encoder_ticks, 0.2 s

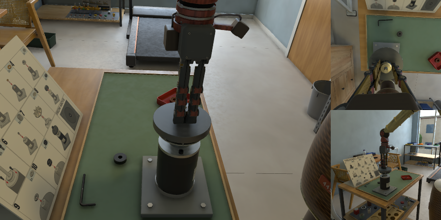R joints 10 11 28 89 0 51 -1, 598 -96 245, 1 0 -100, -16 -99 0, 34. Torso joints 248. Base. Camera 790 340 568, -27 -77 -57, -95 29 6
2159,2175,2363,3061,2051,2634,2041,34,248,0,0,2048

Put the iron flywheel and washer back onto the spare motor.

2159,2176,2362,3061,2051,2636,2042,50,248,0,0,2048
